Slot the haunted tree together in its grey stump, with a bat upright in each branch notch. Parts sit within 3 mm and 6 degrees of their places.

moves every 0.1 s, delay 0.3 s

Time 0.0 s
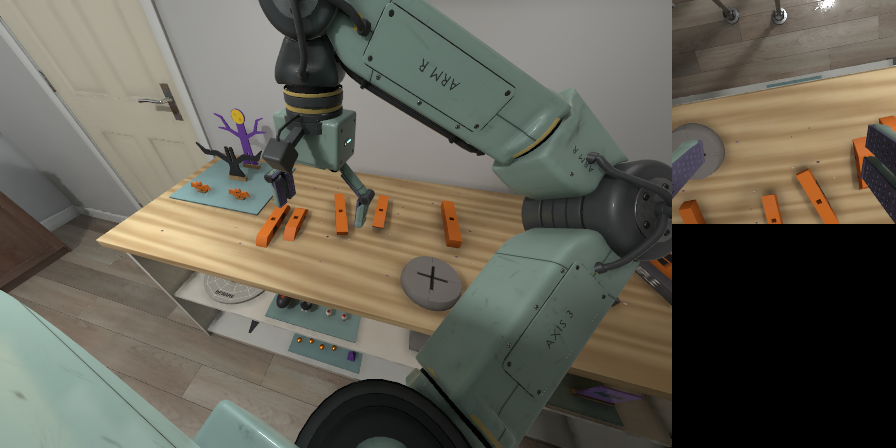C543 R494556318500600500410500544120e570538296 E526543

hold
R500497500
R500490500e500491500
R500482500e500482500
R500476500e500477500
R500475500e499476500
R500476500e499477500
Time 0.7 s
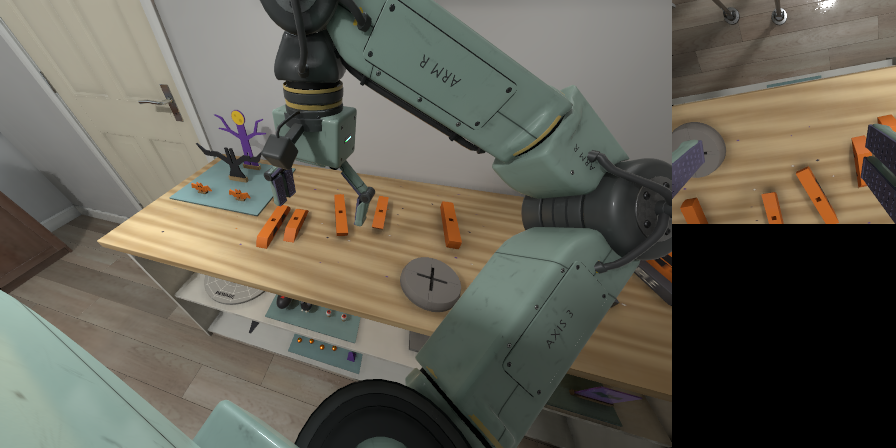C543 R494555318500600500410500544120e570539296 E526543

R500481500e501479500
R500490500e502486500
R500497500
hold
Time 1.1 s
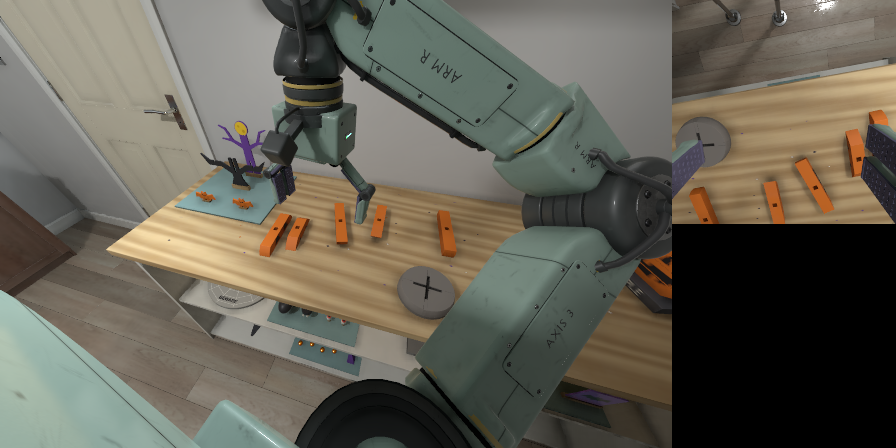C543 R494554318500600500410500544120e570538296 E526543

hold
hold
hold
B500501500
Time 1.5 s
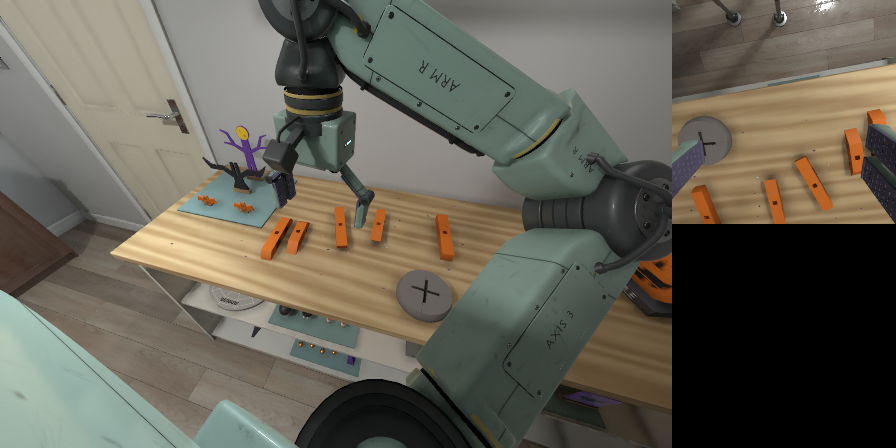C543 R494556318500600500410500545120e570538296 E526543

B500503499
B499506498
B499510497
B499513496
B499516496
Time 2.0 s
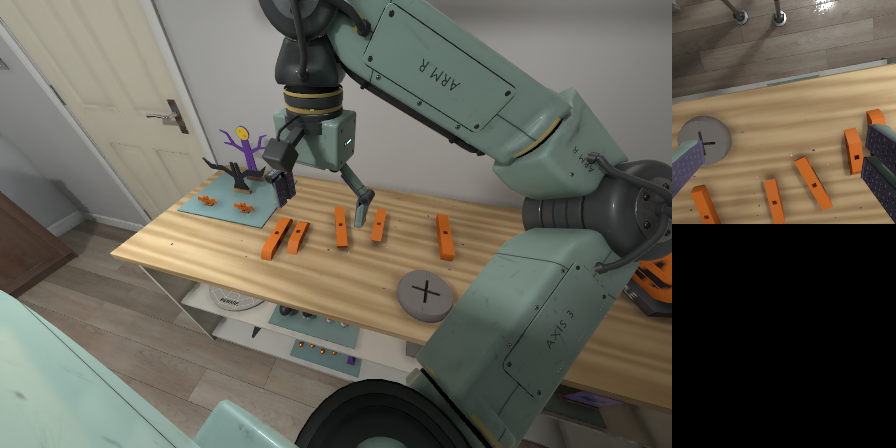C543 R494556318500600500410500544120e570538296 E526543

B498520495
B498523494
B498526492
B498527492
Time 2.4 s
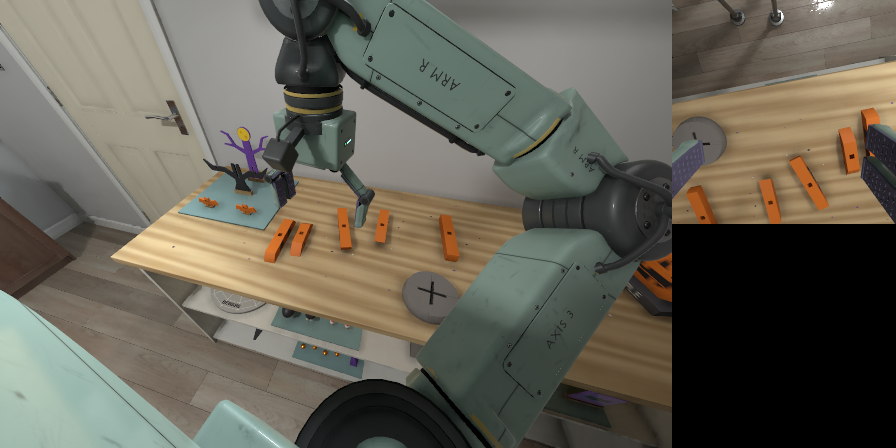C543 R494556318500600500410500545120e571538296 E526543

B497529491
B497533491
B497535490
B497537490
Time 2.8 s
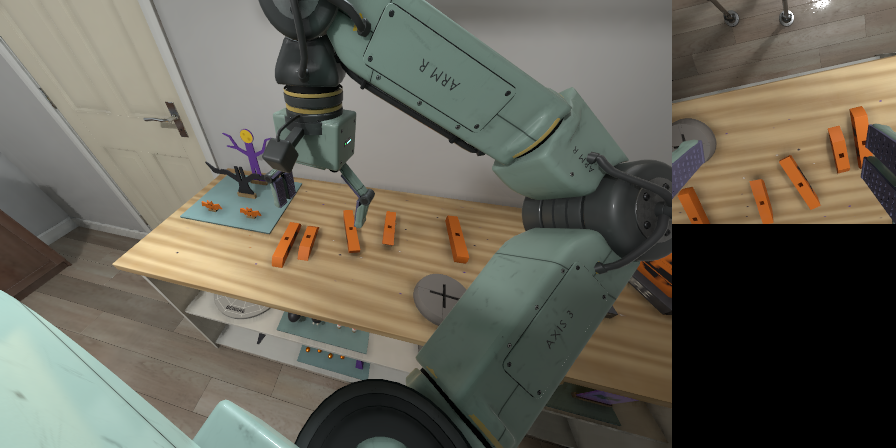C543 R494556318500600500410500544120e571538296 E526543

B497538489
B497540489
B496542488
B496544487
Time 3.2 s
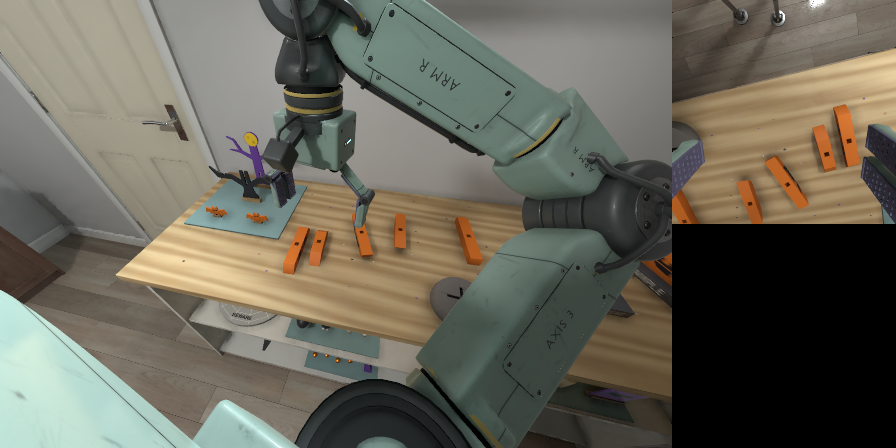C543 R494556318500600500410500545120e572538295 E526543

B496545487
B497545487
B497545487
B496546487
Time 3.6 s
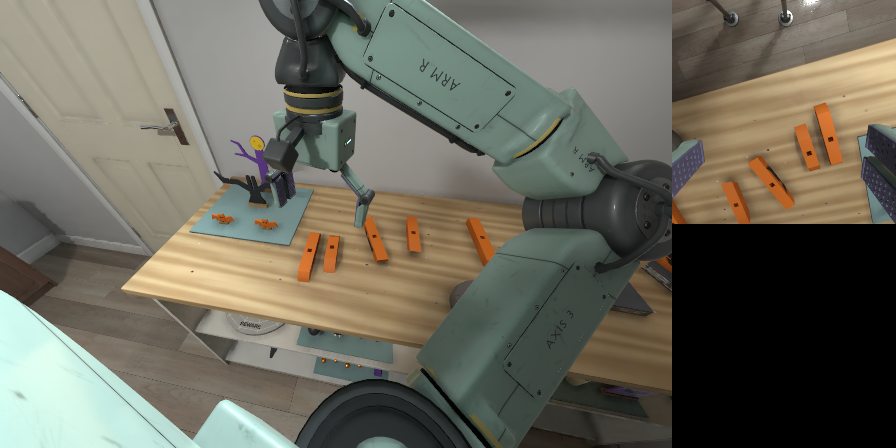C543 R494556318500600500410500545120e572538296 E526543

B496546487
B496547487
B496547487
B496545487
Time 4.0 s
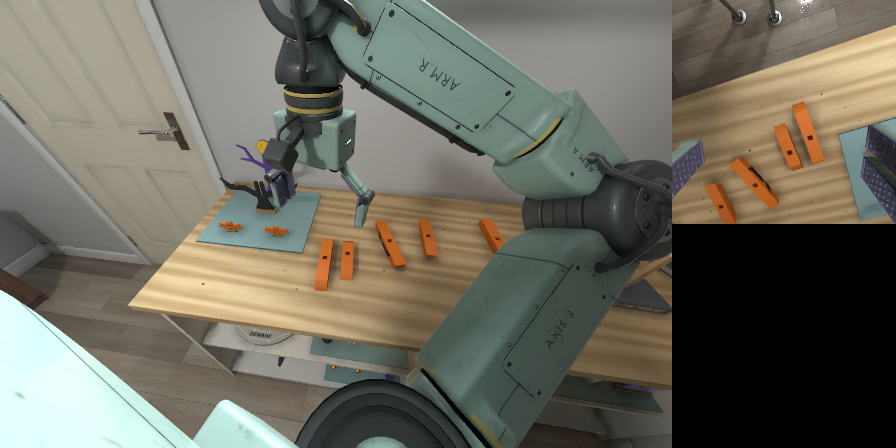C543 R494556318500600500410500545120e572538295 E526543

B497545487
B497543487
B497542488
B496541488
